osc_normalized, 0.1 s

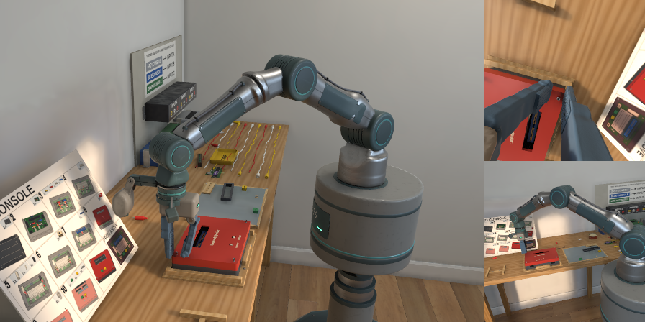R 668 330 59, 0 0 -100, 93 -37 0, 22. Base. Camera 745 1328 660, -22 -91 -35, -98 22 4

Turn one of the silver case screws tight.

[-0.012, 0.002, -0.001, 0.000, 0.000, 0.000, 0.51, 0.000, 0.000, 0.000]
